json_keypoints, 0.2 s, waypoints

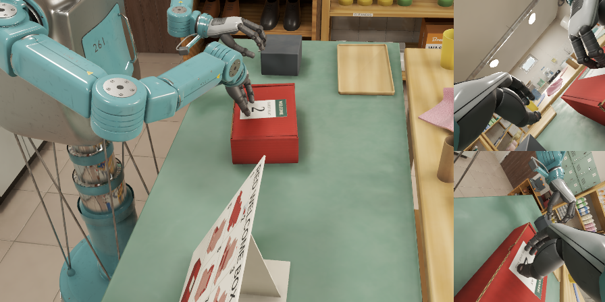R 457 23 949, 26 10 -96, -21 98 5, 32, tips 15 23 124, 21 70 125, 4 70 125. L 440 212 1000, 72 5 -70, -70 11 -71, 26, tips 15 -26 124, 21 -68 125, 4 -68 125. Base. Camera 752 -1055 1690, -25 75 -62, 96 26 -7
{"right": {"points": [425.3, 10.8, 1063.9, 462.3, -2.1, 947.6, 451.6, 48.4, 950.0], "thumb": [14.6, 23.2, 124.1], "index": [20.7, 69.7, 125.3], "middle": [4.1, 70.0, 125.2]}, "left": {"points": [353.7, 205.7, 1083.6, 423.5, 214.8, 983.7, 455.8, 209.8, 1016.6], "thumb": [15.4, -26.2, 124.0], "index": [21.4, -67.6, 125.1], "middle": [3.5, -67.5, 125.1]}, "base": [0.0, 0.0, 0.000]}

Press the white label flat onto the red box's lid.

{"right": {"points": [426.3, 10.4, 1060.9, 462.9, -2.4, 944.4, 452.2, 47.9, 946.9], "thumb": [15.5, 23.5, 125.1], "index": [20.7, 69.6, 125.3], "middle": [4.2, 70.2, 125.3]}, "left": {"points": [354.1, 205.8, 1083.2, 423.8, 214.9, 983.2, 456.3, 209.9, 1016.3], "thumb": [15.2, -26.1, 124.0], "index": [21.4, -67.7, 125.3], "middle": [3.6, -67.4, 125.5]}, "base": [0.0, 0.1, 0.000]}
